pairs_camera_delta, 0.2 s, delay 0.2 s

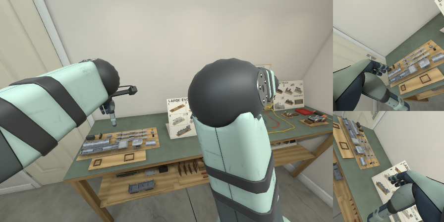R 154 49 515, 0 85 52, -53 -44 72, 81, tips 13 -10 103, 18 89 104, 3 90 105, -11 90 102. L -207 23 425, 0 85 52, 53 44 -72, 81, tips 13 10 103, 18 -89 104, 3 -89 105, -11 -90 102. Base. Head -32 32. Camera 1487, 0 -85 -53

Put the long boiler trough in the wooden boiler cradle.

R: position x=+0 y=+0 z=+0 | L: position x=+0 y=+0 z=+0 rotation rx=+0.1 ry=+0.0 rz=+0.0 | base forward=+88 left=+65 turn_left=-9.3
